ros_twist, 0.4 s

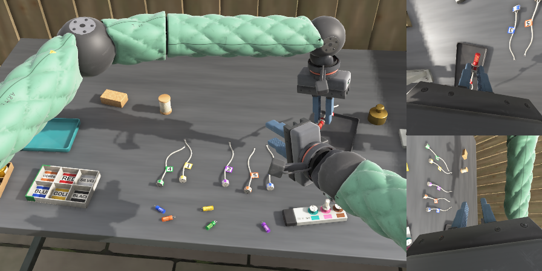R 763 19 238, 33 89 -32, 12 29 95, 30. L 982 24 125, -6 -17 -98, -26 95 -15, 16. Camera 189 -340 894, 51 50 -70, 66 -75 -4

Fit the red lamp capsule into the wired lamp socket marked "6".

right_twist: {linear: {x: -0.002, y: 0.000, z: 0.000}, angular: {x: 0.00, y: 0.00, z: 0.00}}
right_gripper: {position: 0.030}
left_twist: {linear: {x: 0.032, y: -0.052, z: -0.156}, angular: {x: 0.35, y: -0.11, z: 0.21}}
left_gripper: {position: 0.000}
